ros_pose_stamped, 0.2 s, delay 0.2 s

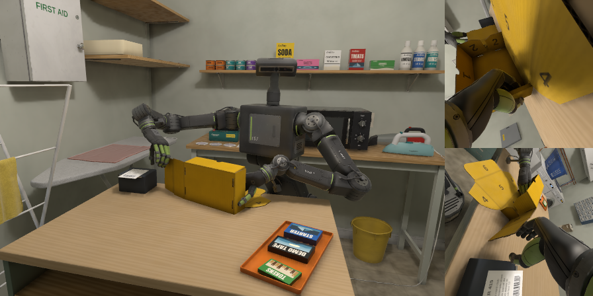R 536 -247 123, 20 1 -98, -7 100 0, 46, tips 16 19 124, 21 78 125, 4 82 125, -12 82 121, -27 83 109. L 505 126 33, 87 19 -46, -18 98 8, 4, tips 13 -41 122, 20 -60 124, 4 -61 124, -12 -60 121, -27 -60 109. Base. Camera 1331 649 445, -79 -57 -21, -59 81 1
right_pose: {position: {x: 0.5360, y: -0.2465, z: 0.1230}, orientation: {x: -0.033, y: 0.994, z: 0.002, w: 0.102}}
right_gripper: {position: 0.0461}
right_thumb: {thumb_x: 0.0157, thumb_y: 0.0190, thumb_z: 0.1242}
right_index: {index_x: 0.0208, index_y: 0.0782, index_z: 0.1255}
right_middle: {middle_x: 0.0043, middle_y: 0.0819, middle_z: 0.1251}
right_ring: {ring_x: -0.0121, ring_y: 0.0818, ring_z: 0.1213}
right_little: {little_x: -0.0274, little_y: 0.0833, little_z: 0.1089}
left_pose: {position: {x: 0.5055, y: 0.1257, z: 0.0326}, orientation: {x: -0.055, y: 0.851, z: 0.081, w: 0.515}}
left_gripper: {position: 0.0042}
left_thumb: {thumb_x: 0.0126, thumb_y: -0.0412, thumb_z: 0.1224}
left_index: {index_x: 0.0204, index_y: -0.0601, index_z: 0.1245}
left_middle: {middle_x: 0.0039, middle_y: -0.0607, middle_z: 0.1236}
left_ring: {ring_x: -0.0122, ring_y: -0.0604, ring_z: 0.1209}
left_little: {little_x: -0.0275, little_y: -0.0595, little_z: 0.1091}
base: {forward: 0.0000, left: 0.0000, turn_left: 0.000}

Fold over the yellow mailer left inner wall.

right_pose: {position: {x: 0.4984, y: -0.2298, z: 0.1192}, orientation: {x: -0.083, y: 0.987, z: 0.012, w: 0.136}}
right_gripper: {position: 0.0531}
right_thumb: {thumb_x: 0.0153, thumb_y: 0.0128, thumb_z: 0.1242}
right_index: {index_x: 0.0209, index_y: 0.0812, index_z: 0.1254}
right_middle: {middle_x: 0.0043, middle_y: 0.0810, middle_z: 0.1250}
right_ring: {ring_x: -0.0121, ring_y: 0.0816, ring_z: 0.1213}
right_little: {little_x: -0.0275, little_y: 0.0834, little_z: 0.1089}
left_pose: {position: {x: 0.5067, y: 0.1263, z: 0.0248}, orientation: {x: -0.084, y: 0.852, z: 0.102, w: 0.506}}
left_gripper: {position: 0.0000}
left_thumb: {thumb_x: 0.0188, thumb_y: -0.0677, thumb_z: 0.1089}
left_index: {index_x: 0.0204, index_y: -0.0466, index_z: 0.1193}
left_middle: {middle_x: 0.0043, middle_y: -0.0563, middle_z: 0.1218}
left_ring: {ring_x: -0.0120, ring_y: -0.0590, ring_z: 0.1203}
left_little: {little_x: -0.0275, little_y: -0.0606, little_z: 0.1091}
base: {forward: 0.0001, left: 0.0000, turn_left: 0.000}
